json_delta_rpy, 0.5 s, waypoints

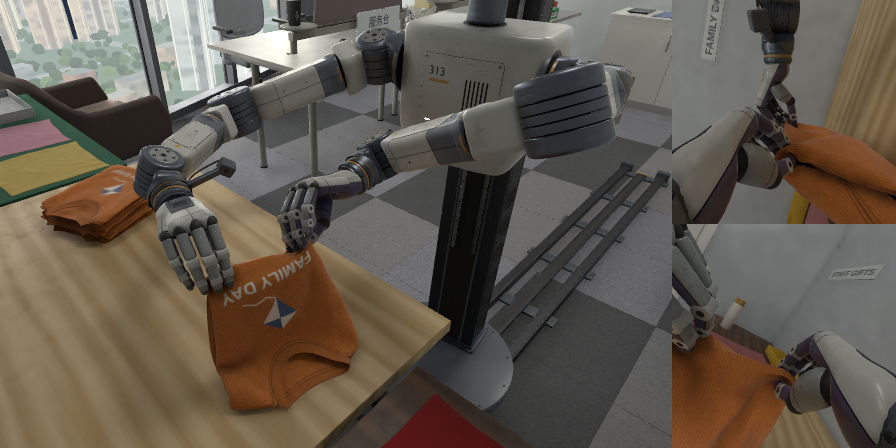R 682 -75 969, 19 62 -76, 32 69 65, 4, tips 16 42 122, 21 61 125, 4 61 125, -12 57 122, -27 59 109. L 554 -42 968, 73 31 -61, -66 57 -49, 1, tips 17 -43 122, 22 -59 125, 4 -58 125, -12 -55 122, -27 -56 109. Base. Camera 978 353 1387, -66 -51 -55, -61 79 0

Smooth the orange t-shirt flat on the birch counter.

{"right": {"position": {"x": -8.5, "y": -30.7, "z": -29.5}, "rotation": {"roll": 1.2, "pitch": -0.4, "yaw": 0.0}, "grip": 0.00, "thumb": {"thumb_x": 1.2, "thumb_y": 8.7, "thumb_z": -3.2}, "index": {"index_x": -0.2, "index_y": -7.1, "index_z": -2.3}, "middle": {"middle_x": 0.2, "middle_y": -3.5, "middle_z": -1.4}, "ring": {"ring_x": 0.0, "ring_y": -0.1, "ring_z": 0.0}}, "left": {"position": {"x": -8.1, "y": -30.9, "z": -28.9}, "rotation": {"roll": 1.7, "pitch": 0.1, "yaw": 0.5}, "grip": 0.00, "thumb": {"thumb_x": -0.5, "thumb_y": -9.3, "thumb_z": -3.9}, "index": {"index_x": -1.1, "index_y": 8.4, "index_z": -3.1}, "middle": {"middle_x": -0.7, "middle_y": 2.6, "middle_z": -1.3}, "ring": {"ring_x": 0.1, "ring_y": -0.6, "ring_z": -0.5}, "little": {"little_x": 0.1, "little_y": -0.4, "little_z": 0.0}}}
